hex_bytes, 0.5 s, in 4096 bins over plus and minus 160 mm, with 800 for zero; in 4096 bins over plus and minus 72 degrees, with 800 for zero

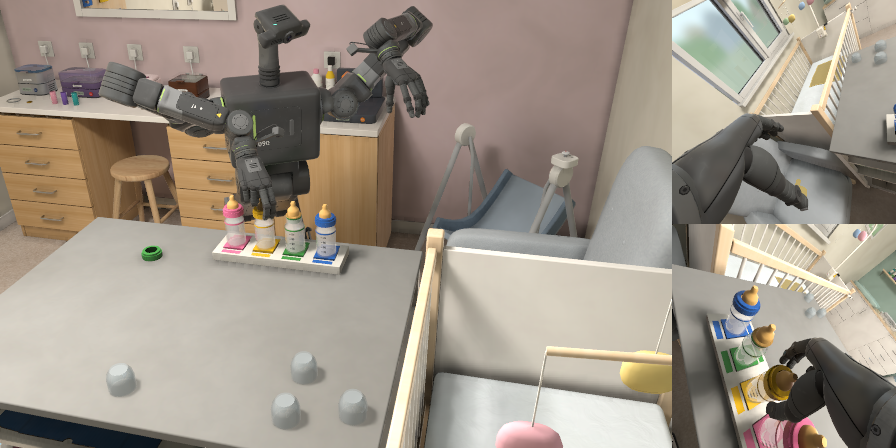R -202 707 1403, -1 100 0, 44 1 -90, 60, tips 15 9 125, 24 84 125, 7 84 125, -10 41 64, -22 40 58. L 166 502 1565, 8 98 -15, -47 17 86, 96, tips 15 12 123, 21 -106 124, 4 -106 125, -13 -107 122, -28 -104 102. Base. Camera 848, -1 47 88, 100 2 0

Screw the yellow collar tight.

7FC8037DA7FD7FE3835F08008008008008008008008008008007FF8108067EF8198048027FE800800800000800800800800800800800800800800800800800800800800800800
